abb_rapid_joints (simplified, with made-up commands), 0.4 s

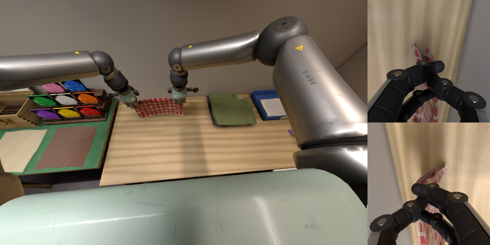R joints 100 9 -115 84 -64 -5 -14, 622 -24 929, 30 -1 -96, -96 0 -30, 0, tips 0 -10 143, 23 -13 140, 0 6 149, -23 -9 142. L joints 100 40 -115 97 -61 -9 -34, 620 234 929, 29 0 -96, 96 -1 29, 0, tips 0 7 142, 23 11 140, 0 -10 147, -23 6 144. Torso joints 767. Base. Head -5 58. Camera 125 -5 1479, 52 -5 -85, -9 -100 0
T_ROB_R: MoveAbsJ [99.9,9.0,-115.0,84.3,-63.7,-5.0,-13.9], v10, fine, tool0;
T_ROB_R: g_MoveTo 0.0;
T_ROB_R: Set_thumb [0.0,-10.3,143.5];
T_ROB_R: Set_index [23.0,-12.8,140.2];
T_ROB_R: Set_middle [0.0,5.9,148.7];
T_ROB_R: Set_ring [-23.0,-8.7,142.4];
T_ROB_L: MoveAbsJ [100.3,40.0,-115.0,97.1,-61.4,-9.0,-34.5], v10, fine, tool0;
T_ROB_L: g_MoveTo 0.0;
T_ROB_L: Set_thumb [0.0,6.7,141.9];
T_ROB_L: Set_index [23.0,10.8,139.9];
T_ROB_L: Set_middle [0.0,-9.5,147.2];
T_ROB_L: Set_ring [-23.0,5.5,143.5];
Set_torso [766.9];
Set_base [0.0,0.0,0.0];
Set_head [-4.9,58.1];

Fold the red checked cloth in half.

T_ROB_R: MoveAbsJ [99.7,8.7,-115.2,83.3,-63.3,-5.3,-14.5], v20, fine, tool0;
T_ROB_R: Set_thumb [0.0,11.8,130.5];
T_ROB_R: Set_index [23.0,-12.9,140.2];
T_ROB_R: Set_middle [0.0,-14.7,138.9];
T_ROB_R: Set_ring [-23.0,-13.5,139.6];
T_ROB_L: MoveAbsJ [100.0,39.7,-114.9,96.1,-60.9,-9.3,-35.0], v20, fine, tool0;
T_ROB_L: Set_thumb [0.0,-11.8,130.9];
T_ROB_L: Set_index [23.0,11.0,139.9];
T_ROB_L: Set_middle [0.0,8.5,140.0];
T_ROB_L: Set_ring [-23.0,12.4,139.9];
